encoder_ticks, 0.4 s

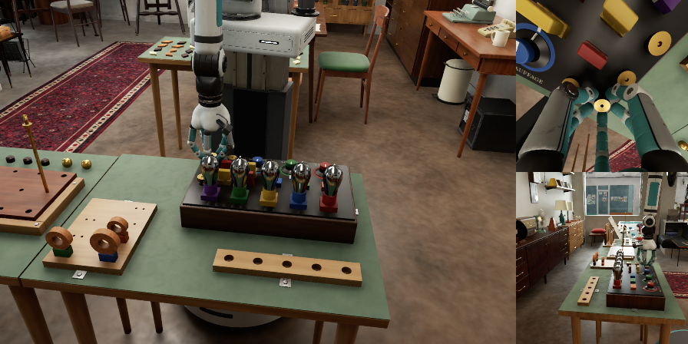R joints -8 40 136 -1 4 106, 381 44 94, 0 0 -100, -13 -99 0, 30, tips 0 -23 146, 21 -7 146, 13 19 146, -13 19 146, -21 -7 146. Torso joints 812. Base. Camera 1265 424 633, -82 -23 -53, -29 96 3
1961,2498,3598,2036,2097,3259,30,0,-23,146,21,-7,146,13,19,146,-13,19,146,-21,-7,146,812,0,0,2048

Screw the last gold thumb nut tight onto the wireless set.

1964,2498,3598,2079,2095,2647,31,0,-24,147,23,-7,146,13,19,146,-13,19,146,-23,-7,146,812,0,0,2048
